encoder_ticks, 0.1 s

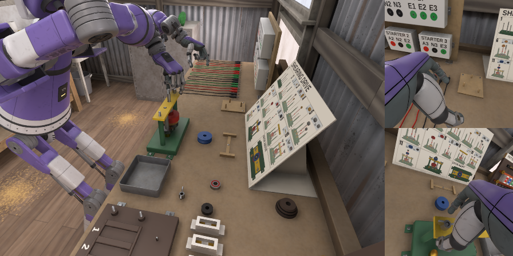R joints 142 1 -106 100 -100 91 -55, 477 71 165, 0 1 -100, 88 -47 -1, 32, tips 15 14 124, 15 79 125, 6 44 74, -10 40 65. L joints 126 87 -97 116 70 -45 77, 531 330 177, 27 -51 -82, -88 -47 0, 43, tips 15 -7 124, 15 -86 125, 7 -44 74, -10 -40 66. Torso joints 403. Base. Camera 694 -679 529, -16 80 -58, 98 19 0
3665,2063,836,3190,914,3086,1419,32,15,14,124,15,79,125,6,44,74,-10,40,65,3477,3043,950,3369,2844,1536,2925,43,15,-7,124,15,-86,125,7,-44,74,-10,-40,66,403,0,0,2048

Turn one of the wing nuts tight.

3675,2060,830,3190,924,3078,1421,32,15,14,124,15,79,125,6,44,74,-10,40,66,3476,3043,949,3369,2844,1537,2925,43,15,-7,124,15,-86,125,7,-44,74,-10,-40,65,403,0,0,2048
